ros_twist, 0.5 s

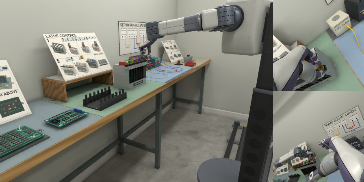R 468 -204 1233, 2 97 -23, 95 5 32, 96, tips 15 -12 123, 21 106 124, 4 106 125, -13 107 122, -28 104 102. L 688 185 1017, 0 0 -100, -92 -38 0, 7, tips 16 -30 124, 16 -60 125, 6 -45 62, -10 -42 56, -22 -42 51. Base. Camera -468 1159 1216, 76 -58 -29, -61 -79 -1

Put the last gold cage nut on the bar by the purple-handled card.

right_twist: {linear: {x: 0.000, y: 0.000, z: 0.000}, angular: {x: 0.00, y: 0.00, z: 0.00}}
right_gripper: {position: 0.096}
right_thumb: {thumb_x: 0.000, thumb_y: 0.000, thumb_z: 0.000}
right_index: {index_x: 0.000, index_y: 0.000, index_z: 0.000}
right_middle: {middle_x: 0.000, middle_y: 0.000, middle_z: 0.000}
right_ring: {ring_x: 0.000, ring_y: 0.000, ring_z: 0.000}
right_little: {little_x: 0.000, little_y: 0.000, little_z: 0.000}
left_twist: {linear: {x: 0.000, y: -0.002, z: 0.001}, angular: {x: 0.01, y: 0.00, z: -1.25}}
left_gripper: {position: 0.000}
left_thumb: {thumb_x: 0.000, thumb_y: 0.000, thumb_z: 0.000}
left_index: {index_x: 0.000, index_y: 0.000, index_z: 0.000}
left_middle: {middle_x: 0.000, middle_y: 0.000, middle_z: 0.000}
left_ring: {ring_x: 0.000, ring_y: 0.000, ring_z: 0.000}
left_little: {little_x: 0.000, little_y: 0.000, little_z: 0.000}
cmd_vel: {linear: {x: 0.000, y: 0.000}, angular: {z: 0.000}}
